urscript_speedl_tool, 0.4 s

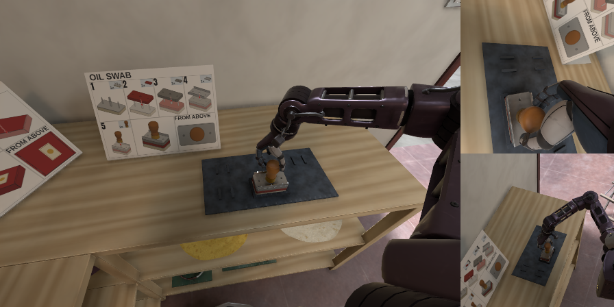R 121 430 363, 31 91 -28, -67 42 61, 46, tips 13 10 105, 20 69 105, 5 69 105, -8 34 56, -18 33 50. Camera 542, 0 72 69, 100 0 0

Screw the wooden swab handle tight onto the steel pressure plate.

speedl(in_tool([-0.001, -0.001, 0.000, 0.00, 0.01, 0.01]), a=5)
rq_move(141)
set_thumb([0.000, 0.012, 0.000])
set_index([0.000, -0.012, 0.000])
set_middle([0.000, -0.012, 0.000])
set_ring([0.000, 0.000, 0.000])
set_little([0.000, 0.000, 0.000])
